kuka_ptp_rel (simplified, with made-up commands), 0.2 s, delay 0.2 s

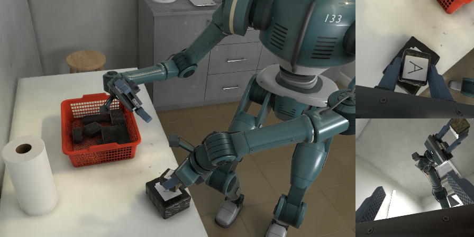R joints 2 33 20 82 129 -81 33, 453 -340 222, 48 86 18, -34 37 -87, 110. L joints 76 -7 -98 43 -67 50 -52, 539 -159 100, -1 -57 -82, -100 0 1, 45. Torso joints 316. Camera 1080 141 769, -70 -39 -60, -52 85 6

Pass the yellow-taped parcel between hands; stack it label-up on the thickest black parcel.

L: PTP_REL {A1 -1.43, A2 -1.41, A3 0.23, A4 -2.88, A5 0.13, A6 -0.13, A7 -1.91}
L: GRIP(42.9)
